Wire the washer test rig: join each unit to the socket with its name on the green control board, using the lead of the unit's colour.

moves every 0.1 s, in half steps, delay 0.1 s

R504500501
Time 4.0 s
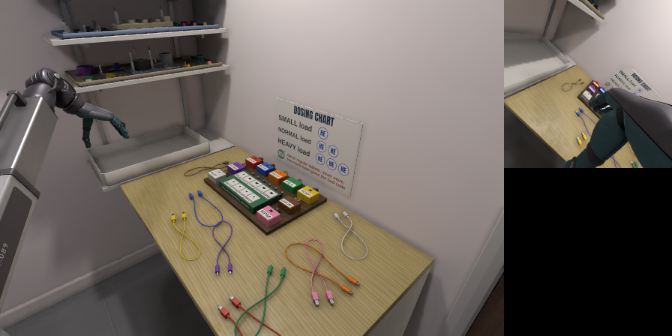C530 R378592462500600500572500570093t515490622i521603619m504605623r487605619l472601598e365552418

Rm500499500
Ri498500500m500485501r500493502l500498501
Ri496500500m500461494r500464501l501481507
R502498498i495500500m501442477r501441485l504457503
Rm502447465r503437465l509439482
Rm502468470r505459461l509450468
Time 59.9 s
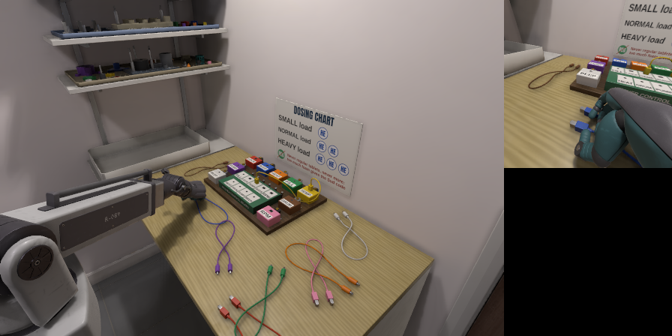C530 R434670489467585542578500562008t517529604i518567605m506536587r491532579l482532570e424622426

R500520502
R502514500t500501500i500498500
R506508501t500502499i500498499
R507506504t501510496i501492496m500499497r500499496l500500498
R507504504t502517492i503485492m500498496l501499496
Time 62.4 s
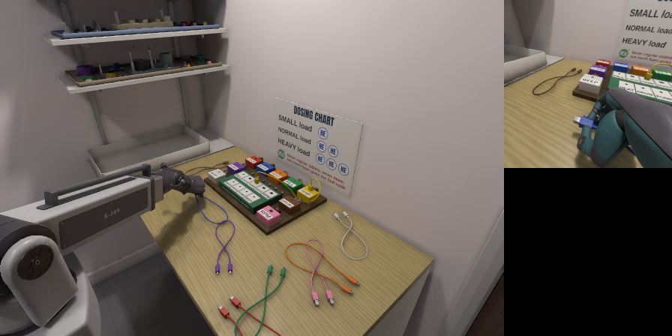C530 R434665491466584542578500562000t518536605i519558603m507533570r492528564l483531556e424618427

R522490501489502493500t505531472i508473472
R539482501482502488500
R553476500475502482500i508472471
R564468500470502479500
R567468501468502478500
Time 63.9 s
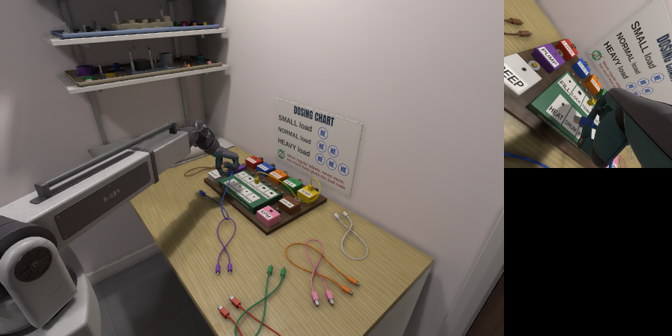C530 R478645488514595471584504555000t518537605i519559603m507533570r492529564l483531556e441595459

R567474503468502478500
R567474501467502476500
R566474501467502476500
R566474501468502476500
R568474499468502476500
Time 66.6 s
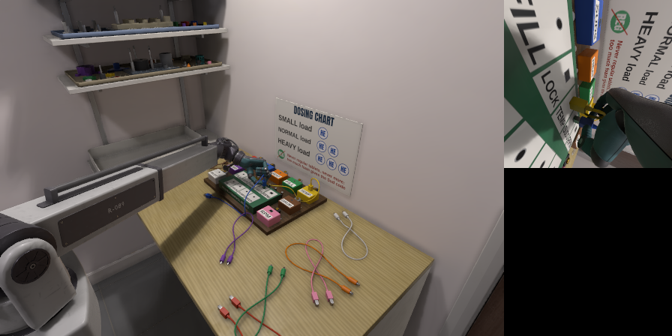C530 R511655486541555427586503550000t518537605i519559603m507533570r492529564l483531556e458620485

R500508500
R502508500
R502508500
hold
hold
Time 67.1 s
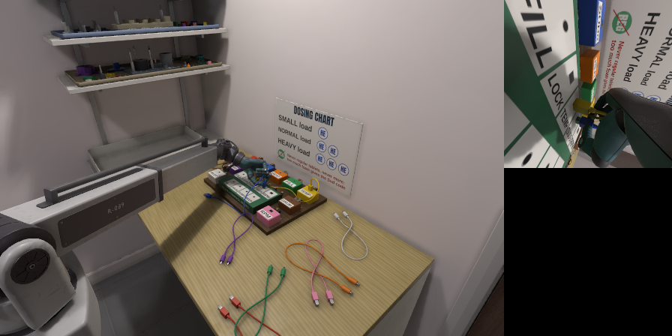C530 R511656487541555427587503550000t517537604i519559603m507533570r492529564l483531556e458621485

hold
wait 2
R502506498
R500510498
R500516498
R502520498
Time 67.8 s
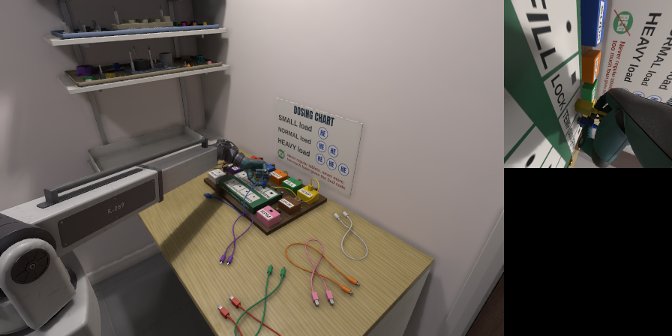C530 R511657487541555427586502550000t517537604i519559603m507533570r492529564l483531556e458621485

R502522498498500502500
R502524498
R502516498
R502514498
R502508498
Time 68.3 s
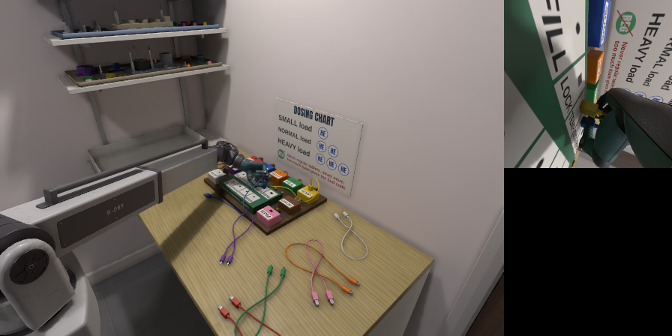C530 R511659487541555427587502550000t516538603i519560603m507533570r492529564l483531556e458623486

R502504498
hold
R502504498
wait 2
Rt505527477i507472476m500500501r499500500l500500502
Rt503515489i504483489m500501507r499500506l501499504
Rt501500499i500499500m499502512l500500507
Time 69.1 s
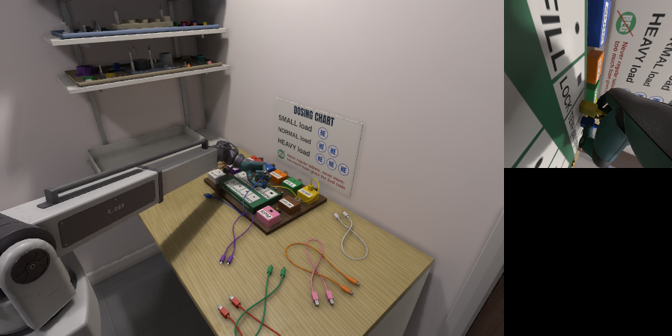C530 R511658487541555427586503550000t517538604i519560603m507533571r492529564l483531557e458623485

R502504498t500492500i499507502m499503513r499502512l500501509
R502504498t500490501i499508503
Rt500490501i499507502m500501505
Rt501496501i499505502m500501503r500501503l500501502
Rt501500500r500501502l500501505
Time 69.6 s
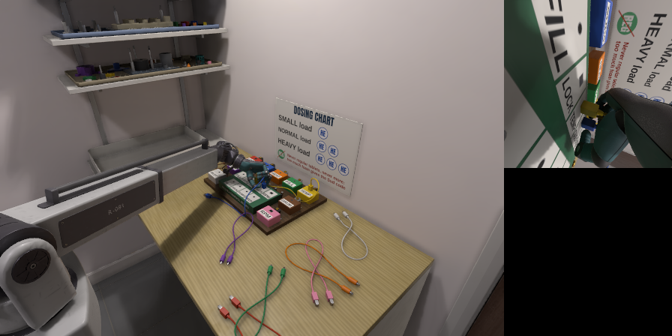C530 R511659487541554426586503550009t517527604i518568605m506536585r491531577l483531566e458623485

R500498502i500499500r500501502
R499496506t500502499
R493488513i500497499m500500501
R485480521r500500499
R474468525
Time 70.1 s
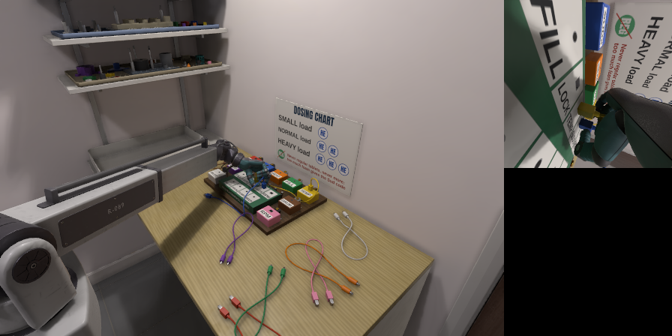C530 R510657488541554426587503550008t517529604i518567606m506536587r491532580l482532570e457622487

R464456523
R460448515m500500499
R463442510500498502500
R469448499501492506500
R479460483500486510500
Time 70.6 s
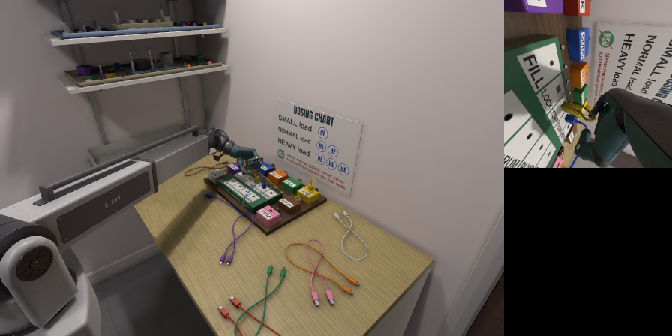C530 R500645493541555427586504551007t517529604i518567605m506536587r491532579l482532570e450612491

R489474469499480514500
R492486461498476518500i500498499
R493492457497474522500
R494496455497472522500
R494496455499472522500i500501500
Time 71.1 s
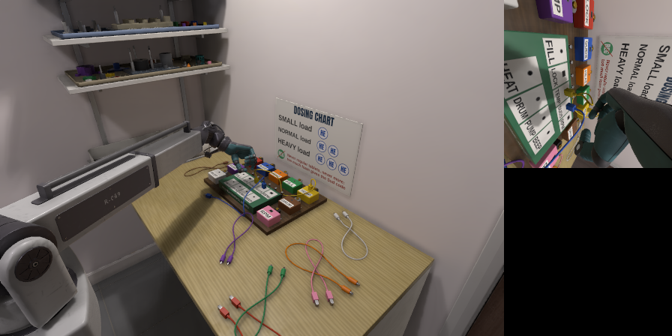C530 R497640485546560435572517567007t517529604i518566605m506536587r491532579l482532570e447601476

R494496455499472520500i500501500
R494496455499472520500
R493496457497472522500
R495496458497474522500
R496494456499474522500
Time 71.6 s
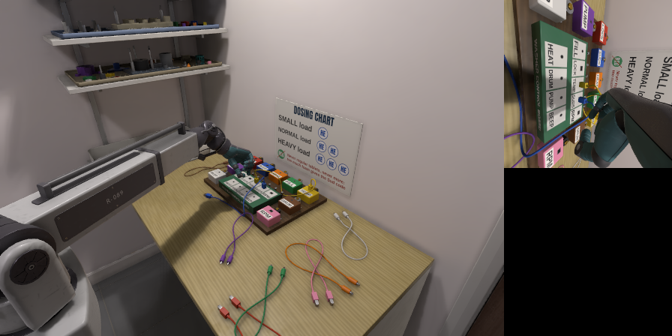C530 R495639474550569447548530583007t517529604i518566605m506536587r491532579l482532570e449594457

R496494456499474522500
R496496456497472522500
R496500456497472520500
R496504456497474522500
R496506456497474522500
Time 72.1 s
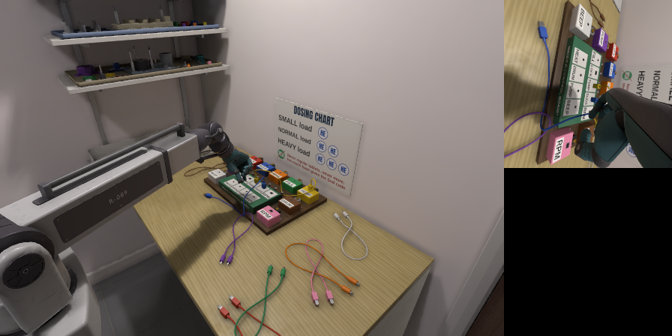C530 R492639463548577458520538591007t517529604i518566605m506536587r491532579l482532570e453589439

R498510456497474522500
R496514456499474522500
R496516456499472522500
R498516456497472522500
R497516458497472522500
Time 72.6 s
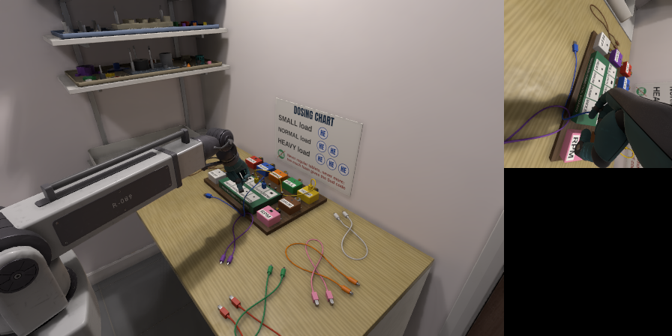C530 R490642452542585468489540591007t517529604i518566605m506536587r491532579l482532570e460588426

R495516458499474522500
R495516458499474522500
R498516456497472522500
R498518456497472522500
R496520454497470522500
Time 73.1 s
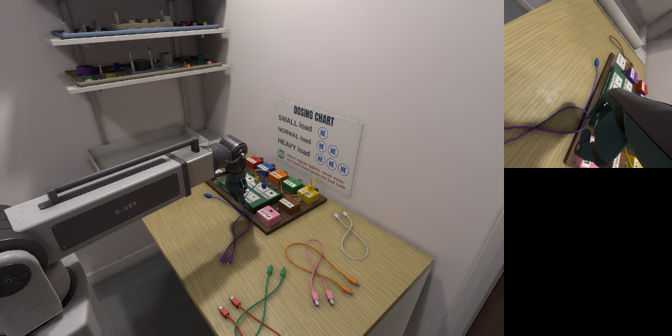C530 R488647441532592476459536584007t517529604i518566605m506536587r491532579l482532570e469590415

R495520452499470520500
R495520452499470520500
R495520450500470518500
R497520452499472520500
R497520452497472522500
